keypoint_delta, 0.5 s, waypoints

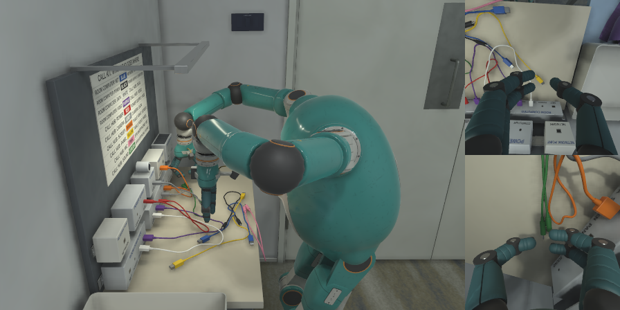R -198 627 1323, -2 100 5, -87 0 -49, 18, tips 0 -18 130, 12 17 130, -12 17 130. L -72 500 821, -4 100 0, -1 0 -100, 23, tips 0 20 145, 12 -20 146, -12 -19 147. Base. Camera 682, 0 38 93, 100 1 0

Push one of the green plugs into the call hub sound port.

R520523500440500455450481461t500500500i500500501m500501500 L500500500500500495500500504t500500500i500500500m500500500
